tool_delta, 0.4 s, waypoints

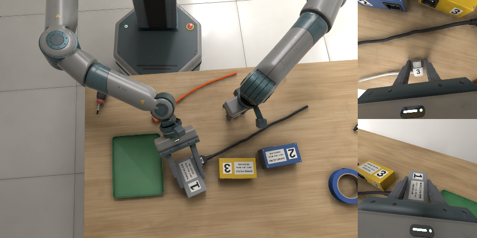R 41 865 20, 34 49 -80, -92 0 -39, 65. L 203 893 246, 0 100 0, -90 0 -44, 44. Camera 910, 0 97 25, 100 0 0

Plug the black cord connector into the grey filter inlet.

R501500500500500500490 L500499500500500500456
